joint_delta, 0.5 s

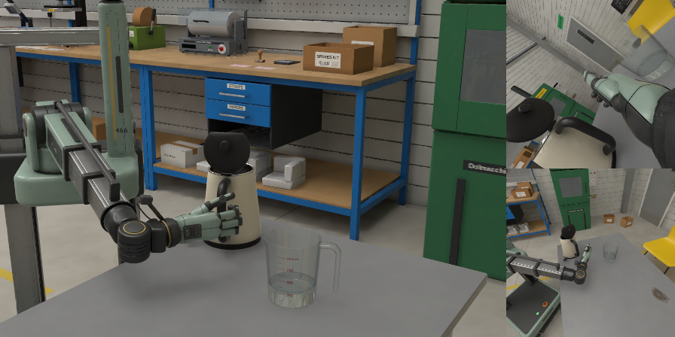R joints -20 78 120 119 91 -93 -11, 519 409 151, -86 51 3, 51 86 0, 0, tips 64 96 80, 23 81 105, 5 84 111, -13 79 106. Torso joints 485. Camera 1891 243 662, -94 17 -29, 18 98 0

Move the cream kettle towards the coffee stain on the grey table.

R466482475475502529478500t500500500i500500500m500501500r500500500
